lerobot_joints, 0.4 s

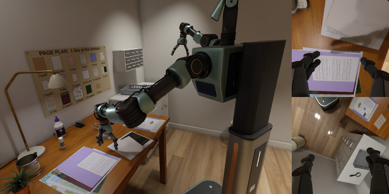R joints 103 6 16 7 -113 -65, 691 -272 518, 10 13 -99, 46 88 16, 126, tips 0 -75 146, 12 74 147, -12 74 147. L joints -11 66 86 66 -78 29, 377 576 72, -1 0 -100, -84 -54 1, 101, tips 0 60 146, 12 -59 146, -12 -59 147. Torso joints 715. Base. Camera -435 744 640, 83 -46 -33, -50 -86 -6
{"right_j1.pos": 103.0, "right_j2.pos": 5.9, "right_j3.pos": 15.8, "right_j4.pos": 7.1, "right_j5.pos": -113.3, "right_j6.pos": -65.1, "right_grip.pos": 100, "right_thumb_x.pos": 0.0, "right_thumb_y.pos": -74.9, "right_thumb_z.pos": 145.6, "right_index_x.pos": 11.5, "right_index_y.pos": 73.6, "right_index_z.pos": 146.7, "right_middle_x.pos": -11.5, "right_middle_y.pos": 73.6, "right_middle_z.pos": 146.7, "left_j1.pos": -11.1, "left_j2.pos": 65.6, "left_j3.pos": 86.3, "left_j4.pos": 66.2, "left_j5.pos": -77.8, "left_j6.pos": 29.2, "left_grip.pos": 80, "left_thumb_x.pos": 0.0, "left_thumb_y.pos": 59.9, "left_thumb_z.pos": 145.6, "left_index_x.pos": 11.5, "left_index_y.pos": -58.5, "left_index_z.pos": 146.4, "left_middle_x.pos": -11.5, "left_middle_y.pos": -58.6, "left_middle_z.pos": 146.6, "t1.pos": 715.1, "forward.pos": 0.0, "left.pos": 0.0, "turn_left.pos": 0.0}

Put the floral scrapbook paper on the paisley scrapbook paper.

{"right_j1.pos": 103.2, "right_j2.pos": 5.9, "right_j3.pos": 15.2, "right_j4.pos": 7.0, "right_j5.pos": -113.0, "right_j6.pos": -65.2, "right_grip.pos": 100, "right_thumb_x.pos": 0.0, "right_thumb_y.pos": -74.9, "right_thumb_z.pos": 145.6, "right_index_x.pos": 11.5, "right_index_y.pos": 73.6, "right_index_z.pos": 146.8, "right_middle_x.pos": -11.5, "right_middle_y.pos": 73.6, "right_middle_z.pos": 146.8, "left_j1.pos": -18.3, "left_j2.pos": 69.3, "left_j3.pos": 74.8, "left_j4.pos": 74.6, "left_j5.pos": -67.0, "left_j6.pos": 17.2, "left_grip.pos": 80, "left_thumb_x.pos": 0.0, "left_thumb_y.pos": 59.7, "left_thumb_z.pos": 146.1, "left_index_x.pos": 11.5, "left_index_y.pos": -58.4, "left_index_z.pos": 146.2, "left_middle_x.pos": -11.5, "left_middle_y.pos": -58.9, "left_middle_z.pos": 146.3, "t1.pos": 715.0, "forward.pos": 0.1, "left.pos": -0.1, "turn_left.pos": 0.0}
